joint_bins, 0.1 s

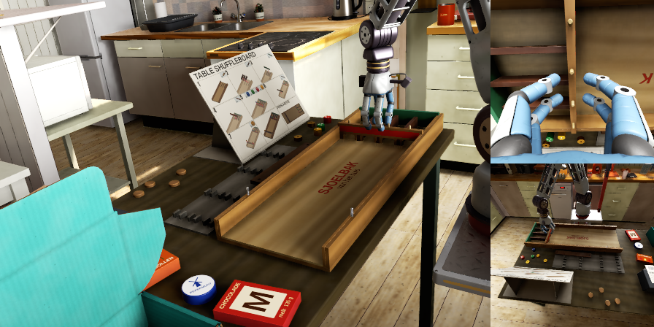R joints 38 21 116 0 43 -127, 676 -289 76, 1 0 -100, 2 100 0, 35, tips 19 -25 146, 18 25 146, -18 25 146, -18 -24 146. Torso joints 362. Base. Camera 227 961 543, 55 -74 -39, -82 -55 -12

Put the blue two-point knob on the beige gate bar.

128 128 119 128 137 128 70 128 128 128 128 128 128 128 127 128 128 128 128 128 128 128 128
